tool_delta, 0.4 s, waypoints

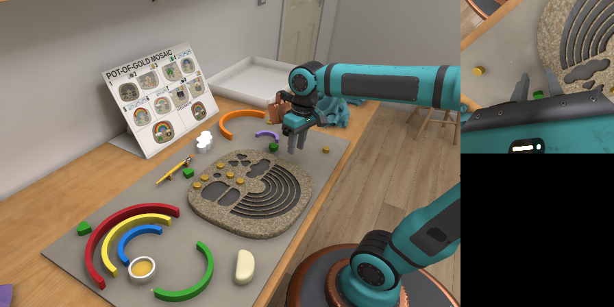R 217 566 864, -2 100 -1, -75 -2 -66, 34. Camera 645, 1 57 82, 100 -2 0

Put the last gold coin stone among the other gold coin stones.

R520350516502500500500
